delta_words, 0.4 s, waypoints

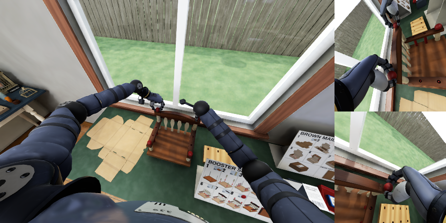R 196 579 447, -1 100 1, 53 0 85, 24, tips 14 27 124, 23 65 125, 6 65 125, -10 43 56, -22 42 51. L -67 580 520, -1 100 0, -98 0 -20, 22, tips 16 -28 124, 24 -65 125, 6 -65 125, -10 -43 57, -22 -41 52. Base. Head 14 49. Camera 877, 0 76 65, 100 0 0

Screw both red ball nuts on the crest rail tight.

R up 1 near 1 cw 26 close 14t501502500i500499499m500499500r500499503l501499501 L right 1 up 1 near 1 cw 28 close 15t499498499i500502499m500502499r500500499l500500500 E500500
